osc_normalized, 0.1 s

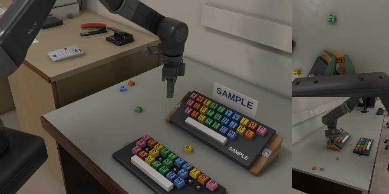R 535 -386 82, 0 0 -100, 99 15 0, 20. Base. Camera -381 -640 654, 79 30 -53, 35 -94 0

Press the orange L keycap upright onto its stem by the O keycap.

[-0.070, -0.020, 0.008, 0.000, -0.001, -0.243, 1.00, 0.000, 0.000, 0.000]
